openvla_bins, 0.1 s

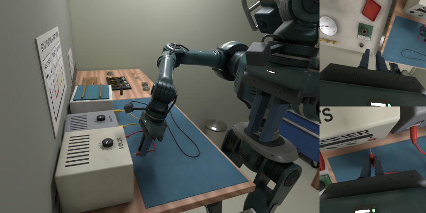R -57 145 656, -32 90 29, -33 -40 86, 12. L 181 43 361, -14 92 38, -34 -40 85, 20. Base. Camera 453, 5 -91 -41

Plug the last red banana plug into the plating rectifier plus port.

125 127 129 128 130 129 0 128 128 128 128 128 128 46 128 128 128
